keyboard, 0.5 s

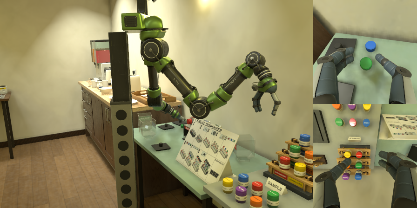R 488 333 1273, 0 100 1, -51 -1 86, 65, tips 0 -41 145, 12 40 146, -12 40 146. L 203 677 2392, 59 59 55, 58 17 -80, 50, tips 0 34 146, 12 -33 146, -12 -33 146. Base. Camera 1494, -1 22 98, 100 4 0

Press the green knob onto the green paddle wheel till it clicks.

L> f13
